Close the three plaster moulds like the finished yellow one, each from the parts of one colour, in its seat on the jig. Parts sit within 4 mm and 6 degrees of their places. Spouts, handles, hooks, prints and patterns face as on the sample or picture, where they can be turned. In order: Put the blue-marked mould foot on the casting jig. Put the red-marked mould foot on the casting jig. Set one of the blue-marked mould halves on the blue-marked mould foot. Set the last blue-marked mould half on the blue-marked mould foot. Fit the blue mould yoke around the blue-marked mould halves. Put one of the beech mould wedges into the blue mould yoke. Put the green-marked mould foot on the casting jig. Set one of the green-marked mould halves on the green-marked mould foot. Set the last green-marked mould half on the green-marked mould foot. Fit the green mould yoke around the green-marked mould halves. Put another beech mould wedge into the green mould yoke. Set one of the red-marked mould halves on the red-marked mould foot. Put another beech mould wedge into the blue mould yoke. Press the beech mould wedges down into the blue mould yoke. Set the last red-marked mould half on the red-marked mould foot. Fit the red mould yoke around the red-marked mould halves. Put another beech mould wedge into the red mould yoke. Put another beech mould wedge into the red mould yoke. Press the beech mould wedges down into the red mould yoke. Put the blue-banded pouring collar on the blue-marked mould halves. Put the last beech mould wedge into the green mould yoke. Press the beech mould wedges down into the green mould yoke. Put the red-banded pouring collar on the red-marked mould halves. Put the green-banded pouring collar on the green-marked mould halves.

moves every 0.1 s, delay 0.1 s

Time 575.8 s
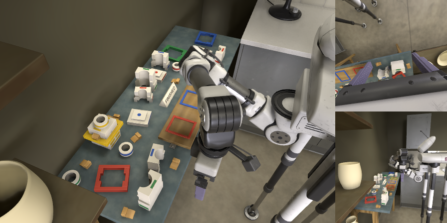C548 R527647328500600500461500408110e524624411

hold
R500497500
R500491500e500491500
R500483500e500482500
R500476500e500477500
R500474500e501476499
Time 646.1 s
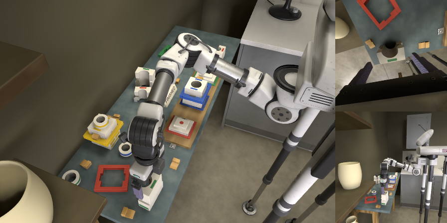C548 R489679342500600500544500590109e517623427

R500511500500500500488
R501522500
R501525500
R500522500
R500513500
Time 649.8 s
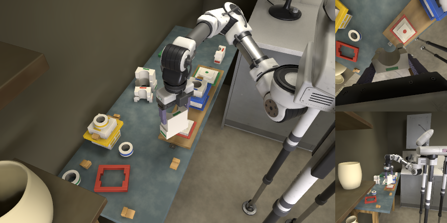C548 R508663392501600499581500558082e556617468

R522489560501521498500
R522489560500521499500
R523489560500521499500
R523488560501521498500e555506508
R522488560501522498500e550505503
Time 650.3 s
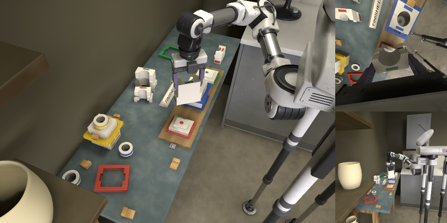C548 R522657427503600498598497519082e588620479

R522489560501522499500e554493495
R523490561501521499500e552487489
R523491561501520499500
R522494560501520499500
R522504559501517499500
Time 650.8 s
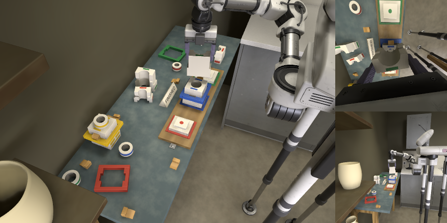C548 R534652460504600498598495480082e615618477

R521515556500513499500e526500492
R517533545500509499500e521505495
R511546531501506499500e515516501
R505546515
R501535505
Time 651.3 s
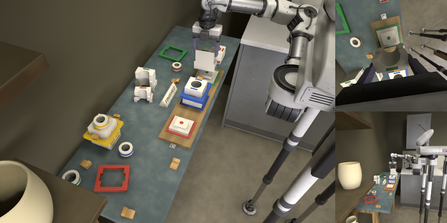C548 R543667483506600497592493461082e628622475

R499519500
hold
hold
hold
R503504505500500501500
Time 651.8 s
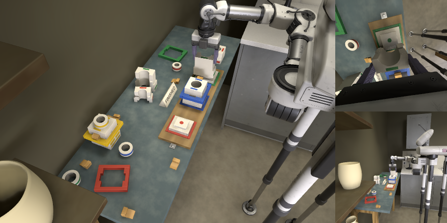C548 R543674483506600498592494461082e628626476

R506508508
R506509506
R504507502
R503506500501499502500
R504505499501499503500
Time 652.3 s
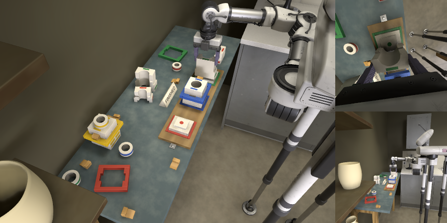C548 R545678486505600498592494461082e631629476

R504504499501500504500
R502504500501500503500
R501503501501500502500
R501502502
hold
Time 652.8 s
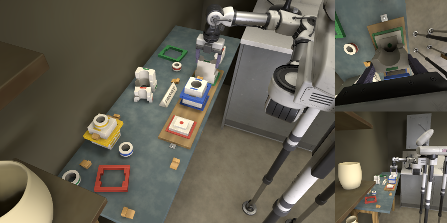C548 R546681486499600500592501462082e636632474

hold
hold
R500501500500500500516
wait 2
R500500500
hold
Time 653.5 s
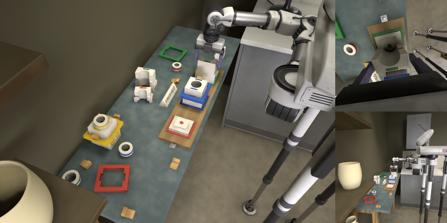C548 R546681486500600500592500462098e636632474

hold
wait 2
R500488500
R498475500
R486465499
R471464497500499500500
